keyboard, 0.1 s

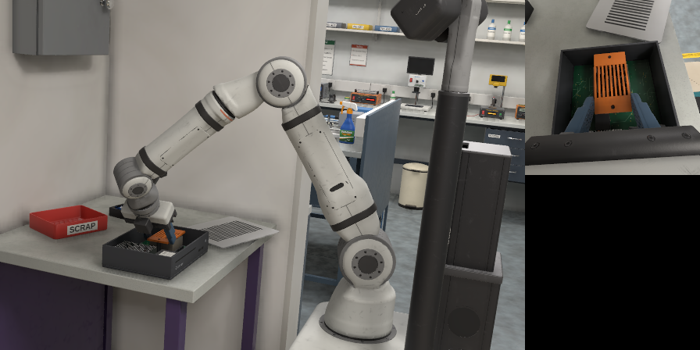R -206 485 1493, 19 76 63, 96 0 -29, 53. Camera 544, 2 21 98, 100 -8 0

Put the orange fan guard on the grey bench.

> r6 x10
